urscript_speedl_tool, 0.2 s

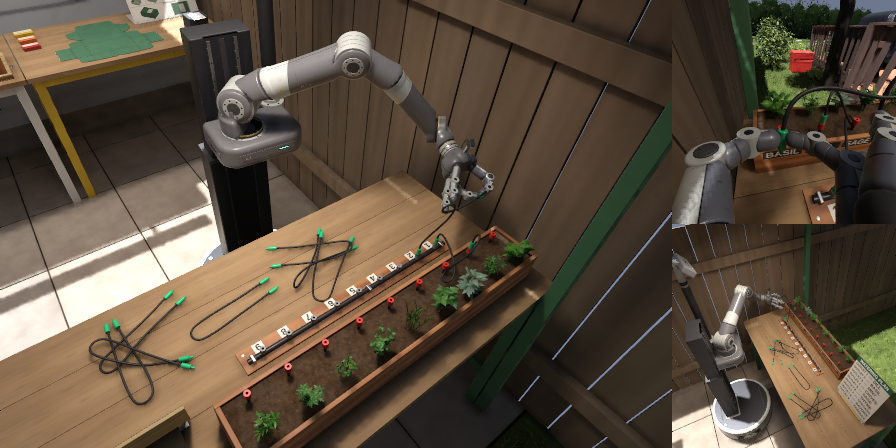R 475 846 988, 40 27 -88, -91 -1 -41, 5, tips 0 -17 158, 30 114 166, 0 11 160, -30 114 166. Base. Camera 1873, 3 70 71, 100 -4 0

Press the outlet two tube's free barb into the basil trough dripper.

speedl(in_tool([0.007, -0.004, 0.197, -0.28, 0.42, 0.06]), a=5)
rq_move(255)
set_thumb([0.000, 0.006, -0.003])
set_index([0.000, 0.000, 0.000])
set_middle([0.000, -0.013, -0.003])
set_ring([0.000, -0.001, 0.000])
set_base([0.000, 0.000, 0.00])
